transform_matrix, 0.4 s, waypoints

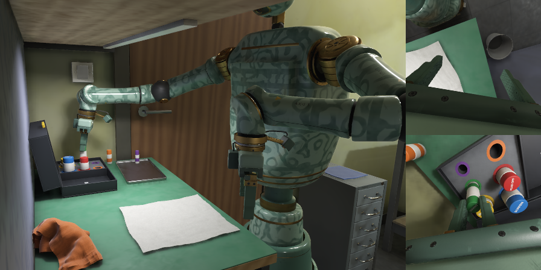R 555 -540 97, 15 -4 -99, 30 95 0, 23. L 347 250 128, 1 -1 -100, 55 84 0, 110. Base. Camera 764 761 404, -50 -84 -19, -86 50 3
right matrix: -0.942 0.301 0.147 0.555 0.298 0.953 -0.043 -0.540 -0.153 0.004 -0.988 0.097; gripper: 0.023
left matrix: -0.835 0.550 0.006 0.347 0.550 0.835 -0.007 0.250 -0.009 -0.003 -1.000 0.128; gripper: 0.110
base: 0.000 0.000 0.000

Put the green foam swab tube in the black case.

right matrix: -0.942 0.301 0.148 0.555 0.298 0.954 -0.043 -0.540 -0.154 0.003 -0.988 0.086; gripper: 0.017
